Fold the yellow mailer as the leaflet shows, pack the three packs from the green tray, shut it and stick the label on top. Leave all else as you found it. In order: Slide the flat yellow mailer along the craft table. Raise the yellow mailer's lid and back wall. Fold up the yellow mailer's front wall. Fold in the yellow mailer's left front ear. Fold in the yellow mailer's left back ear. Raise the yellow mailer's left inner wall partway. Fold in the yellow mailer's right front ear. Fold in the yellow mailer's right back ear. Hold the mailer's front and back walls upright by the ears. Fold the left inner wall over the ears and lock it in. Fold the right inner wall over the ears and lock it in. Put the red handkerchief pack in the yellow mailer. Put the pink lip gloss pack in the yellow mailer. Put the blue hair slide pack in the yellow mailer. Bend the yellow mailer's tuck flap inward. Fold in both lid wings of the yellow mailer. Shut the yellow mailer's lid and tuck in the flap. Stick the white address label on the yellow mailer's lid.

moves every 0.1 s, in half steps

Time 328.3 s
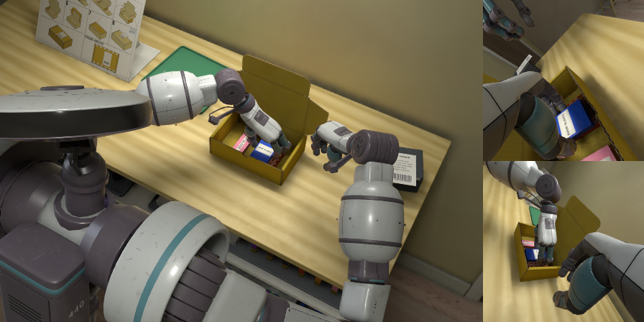C551 R568802492493599516464483592029t522533653i530583655m506583654e571802361 L533839528511598518414500550054t521482653i530407655m506406654e398787508

hold
Lt501500500i500499500m500498500
Lt500501500i500499500m500498500
Lt500505500i500495500m500495500
Li500493500m500495500
Lt500502500i500495500
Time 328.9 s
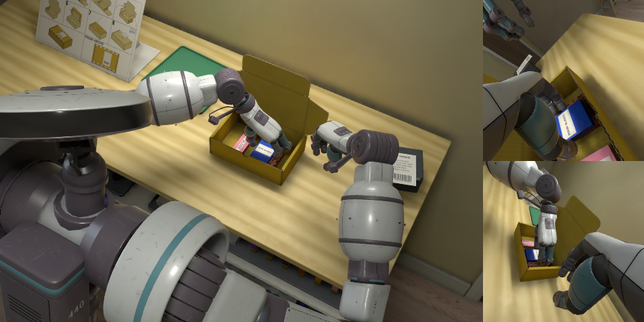C551 R568802492493599516464483592029t522533653i530583655m506583654e571802361 L533838528511598518414500550065t521486653i530401655m506400654e398787508

Lt500499500
hold
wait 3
L500486500
L500464500
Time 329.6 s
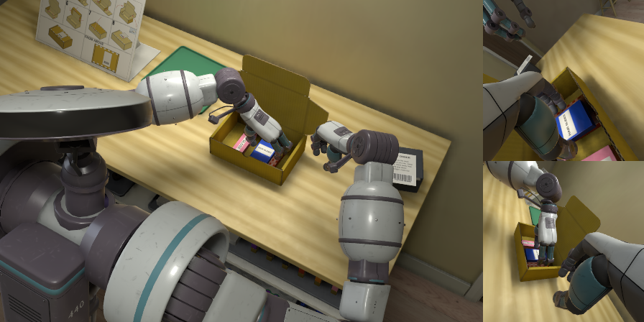C551 R568803492493599516464483592029t522533653i530583655m506583654e571802361 L533838528511598518414500550066t521486653i530399655m506399654e397787508

L500446500
L500442498
L500456498500500502500
hold
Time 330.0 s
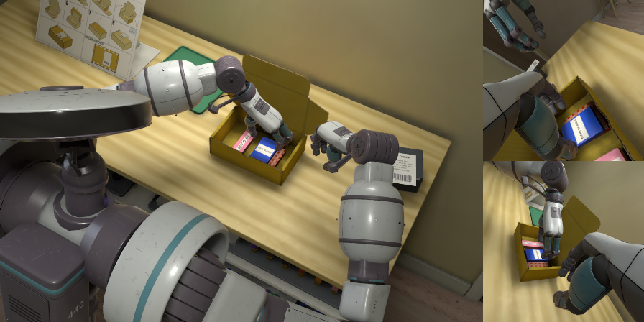C551 R568802492493599516464483592029t522533653i530583655m506583654e571802361 L533827528510598518413500550066t521486653i530399655m506399654e397783511

hold
L500502500
hold
hold
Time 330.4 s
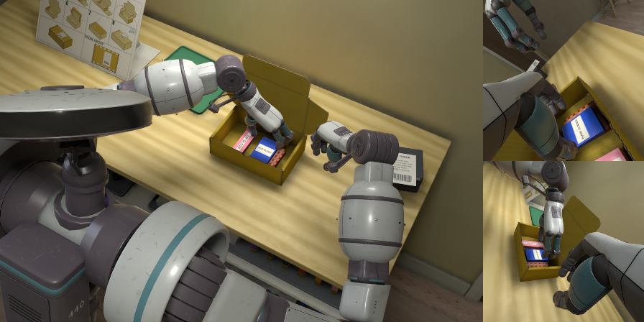C551 R568802492493599516464483592029t522533653i530583655m506583654e571802361 L533827528510598518413500550066t521486653i530399655m506399654e398783511

hold
L500500498
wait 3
R497490508500504500500t500501500 L495468495t500496500i500503500m500503500
R493480517500510500500t500505499i500497499m500498499 L489440490498496500500t500492500i500507500m500507500
